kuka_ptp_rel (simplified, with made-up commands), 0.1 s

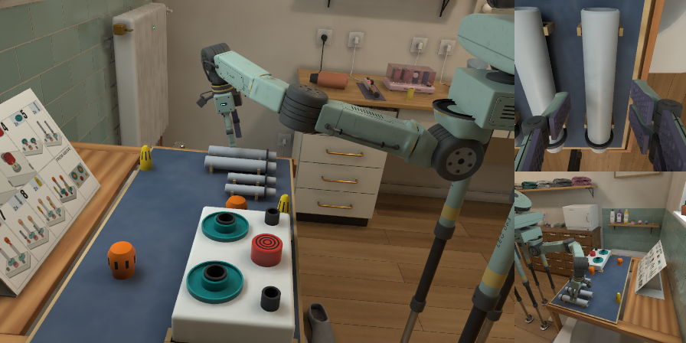R joints -5 102 91 60 67 102 -57, 755 -280 93, -24 0 -97, 0 -100 0, 59. Torso joints 575. Base. Camera 671 929 603, 0 -89 -46, -100 -4 8

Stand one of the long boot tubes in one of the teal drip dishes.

PTP_REL {A1 -0.32, A2 -0.72, A3 0.35, A4 0.84, A5 0.41, A6 -0.80, A7 0.01}
